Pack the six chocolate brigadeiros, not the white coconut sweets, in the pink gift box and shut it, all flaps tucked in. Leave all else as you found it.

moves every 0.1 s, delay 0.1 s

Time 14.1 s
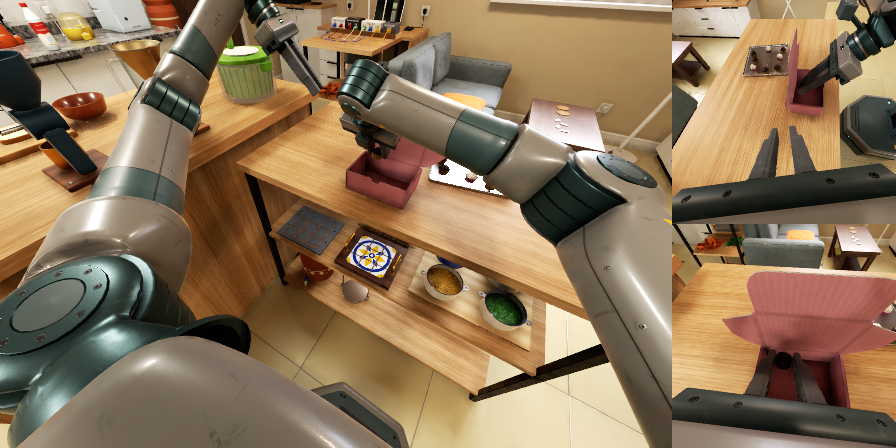C547 R530590398528576558584510447032e577552305 L490560425560579485475500403021e418551369

R499531507
R499533507
R499532505
R498528504
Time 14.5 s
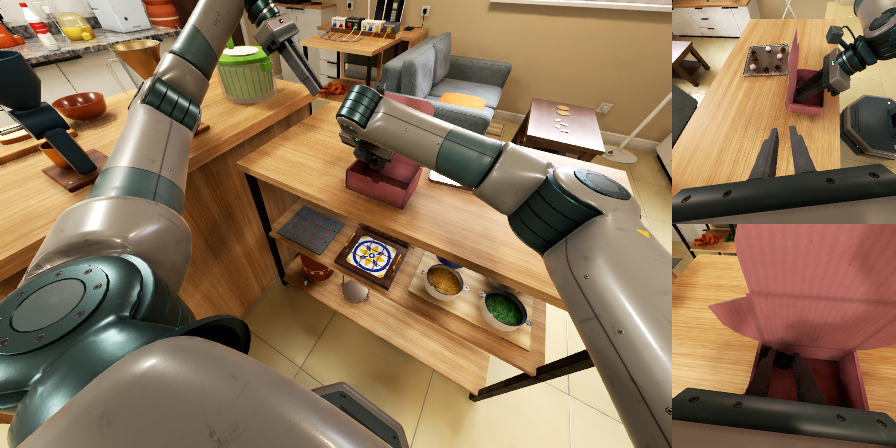C548 R530602401528576558584510447032e576559306 L490560425560579485475500403021e418551369

R498522502
R497514502
R498507500
R499502499500500500510
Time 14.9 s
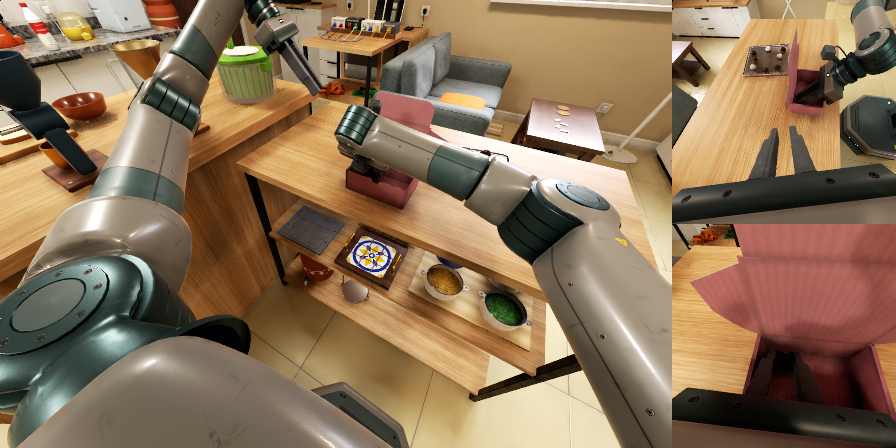C548 R529608402528576559584510447032e574562306 L490560425560579485475500403021e418551369

R500500498500500500505
hold
hold
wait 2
R501488499
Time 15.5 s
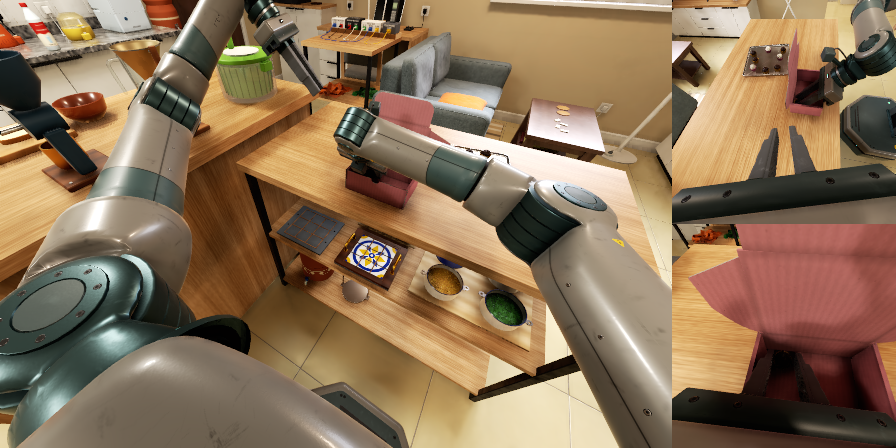C547 R529608402528576558584510447037e574563306 L490560425560579485475500403021e418551369

R501477498
R501464493
R503456487500500500513
R510451481500498500500
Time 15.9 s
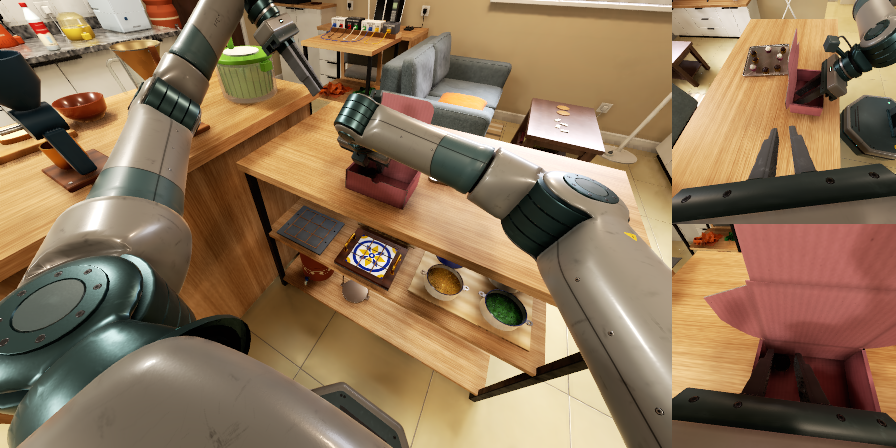C548 R529598400528576559584510447046e575557306 L490560425560579485475500403021e418551369

R519453475500495500500
R531467468499491499500
R541483463499488499500
R549498461498487499500
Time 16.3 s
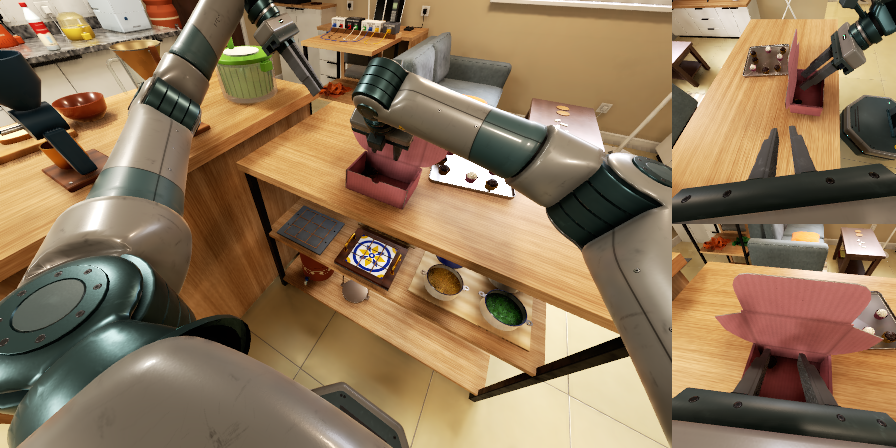C547 R538586390523576561589509455050e591551301 L490560425560579485475500403021e418551369

R553505462498485499500
R554509465498484498500
R556511470498483498500
R558513477498482497500
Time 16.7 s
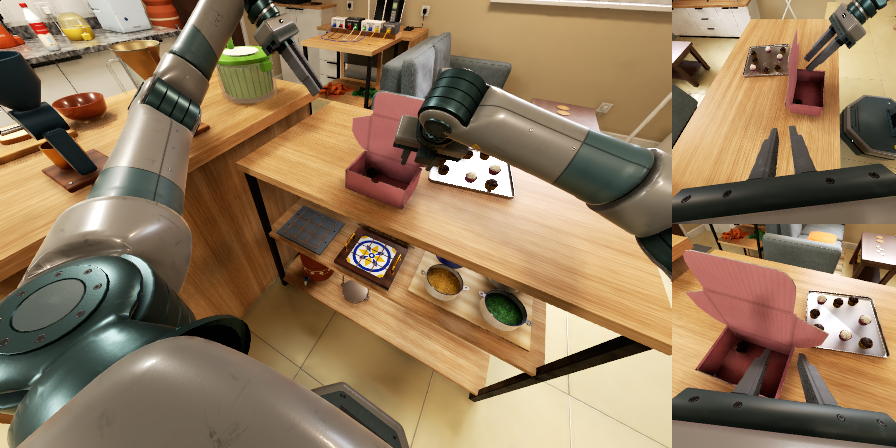C547 R556588379513577563596507472050e614555288 L490560425560579485475500403021e418551369

R559514486498482497500
R558513501499481497500
R554512517500480498500
R545508535501481498500
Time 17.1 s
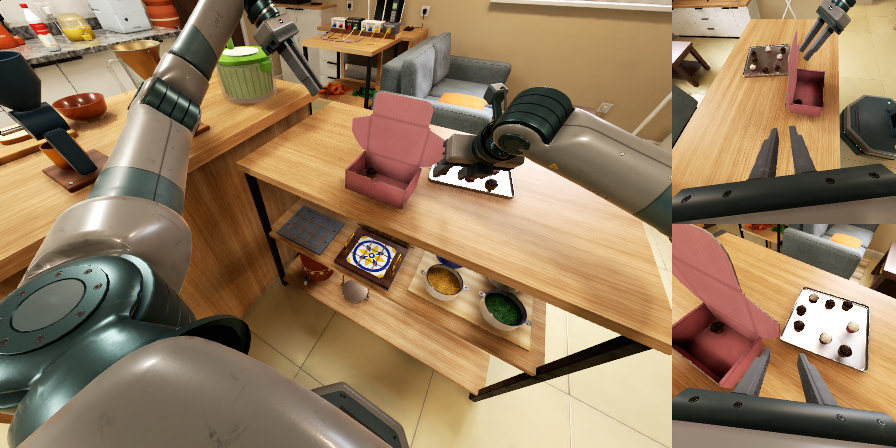C547 R575593378501578563600503494050e630559274 L489560426560579485475500403021e418551370

R534504548502482498500
R522500557502484498500
R512499561502485498500
R504497562503487499500
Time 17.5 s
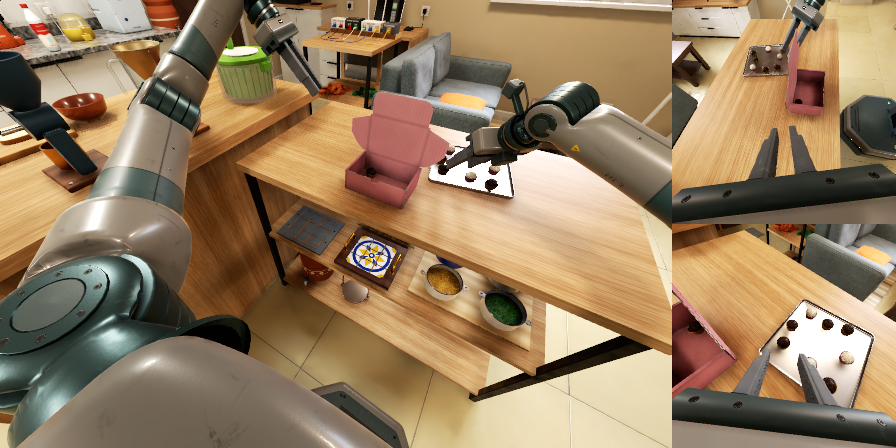C547 R585595396490577563599502514050e626560277 L489560426560579485475500403021e418551369

R500497558503489499500
R499497547503491499500
R498496534502494499500
R498497519
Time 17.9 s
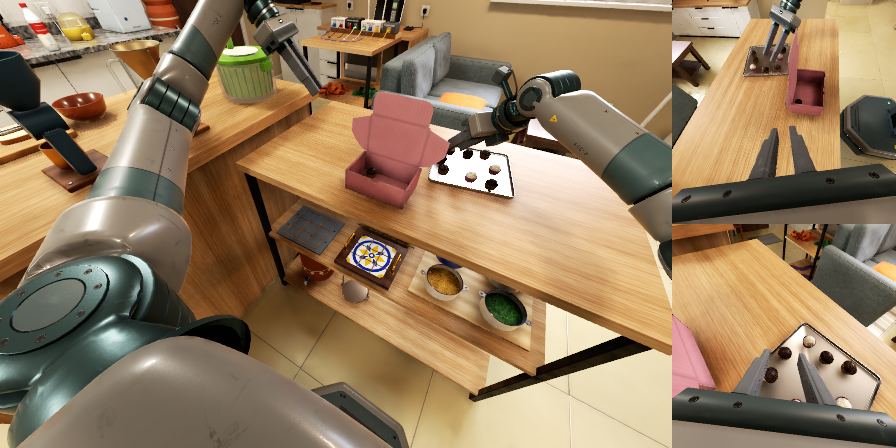C548 R586594413482576563597501526050e614559288 L489560425560579485475500403021e418551369

hold
hold
hold
R500499499
hold
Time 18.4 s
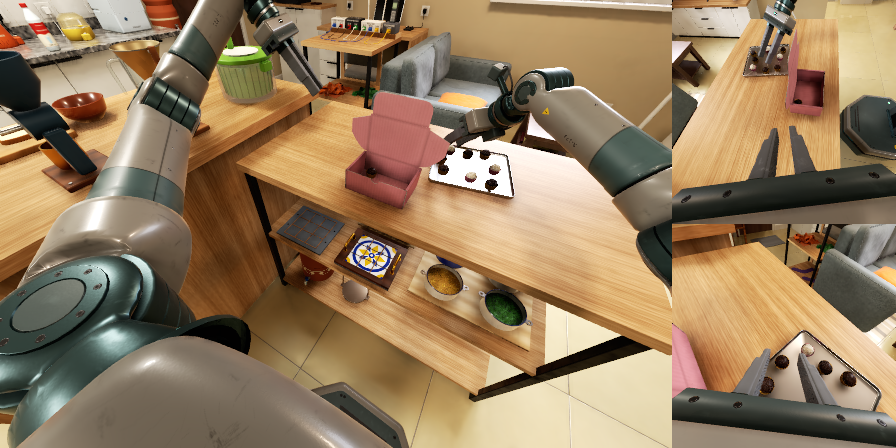C547 R585594416482576563596500527050e611558290 L489560425560579485475500403021e418551369

hold
R499509501500500500497
R498519503
R498527505500500500497
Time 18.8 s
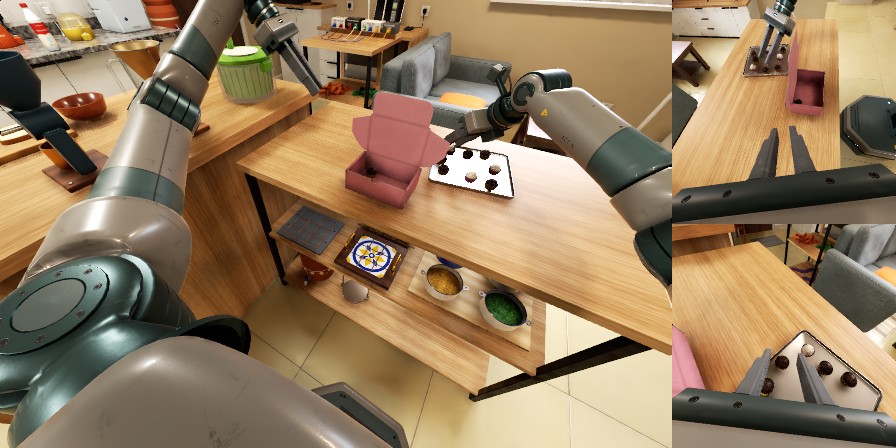C547 R585597417482576563596500527047e610559291 L489560425560579485475500403021e418551369

R498527505
R498525504
R498521503
R499512501
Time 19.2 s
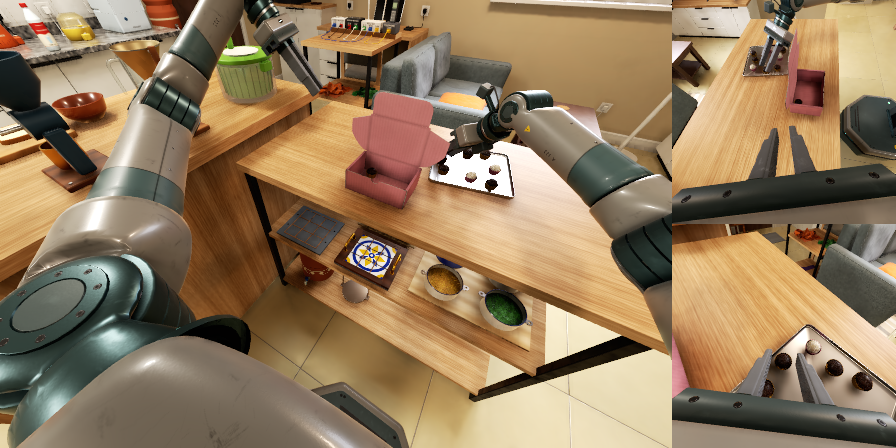C548 R584606419482576563596500527044e608564292 L490560425560579485475500403021e418551369

hold
hold
R500502498500500500497
hold
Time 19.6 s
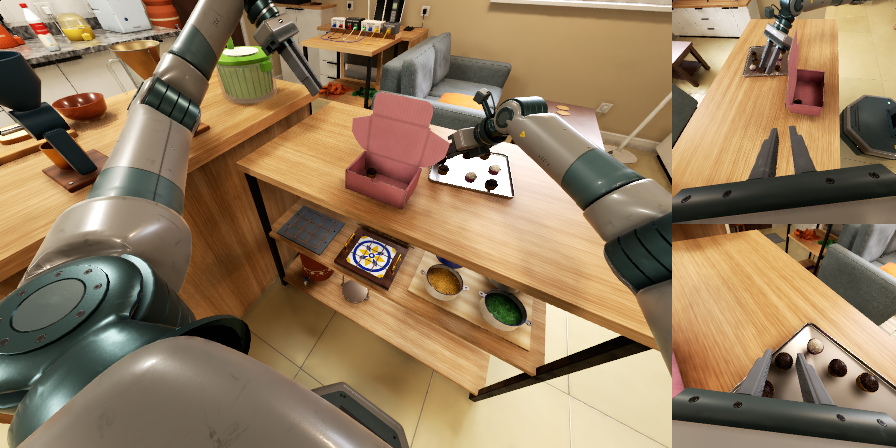C547 R584607419482575563596500527041e608565292 L490560425560579485475500403021e418551370

R501501499500500500497
hold
R501501499500500499497
hold
